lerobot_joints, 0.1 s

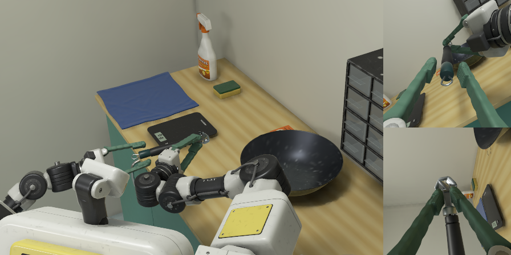R joints 125 3 -114 95 23 -104 -2, 742 -1 216, 98 -22 1, 0 -6 -100, 12. L joints 60 42 -23 116 -28 -1 18, 657 135 207, 59 -81 6, -58 -47 -66, 40. Torso joints 370. Camera -717 -575 1310, 77 31 -55, 33 -94 -7
{"right_j1.pos": 125.1, "right_j2.pos": 2.8, "right_j3.pos": -113.7, "right_j4.pos": 95.1, "right_j5.pos": 22.7, "right_j6.pos": -104.3, "right_j7.pos": -2.2, "right_grip.pos": 9, "left_j1.pos": 60.2, "left_j2.pos": 42.2, "left_j3.pos": -23.0, "left_j4.pos": 116.5, "left_j5.pos": -28.1, "left_j6.pos": -0.8, "left_j7.pos": 18.3, "left_grip.pos": 32, "t1.pos": 370.5}

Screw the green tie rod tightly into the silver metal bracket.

{"right_j1.pos": 125.1, "right_j2.pos": 2.8, "right_j3.pos": -113.6, "right_j4.pos": 95.1, "right_j5.pos": 22.7, "right_j6.pos": -104.3, "right_j7.pos": -2.2, "right_grip.pos": 0, "left_j1.pos": 59.3, "left_j2.pos": 40.2, "left_j3.pos": -20.2, "left_j4.pos": 116.3, "left_j5.pos": -31.2, "left_j6.pos": -1.1, "left_j7.pos": 40.6, "left_grip.pos": 32, "t1.pos": 370.5}
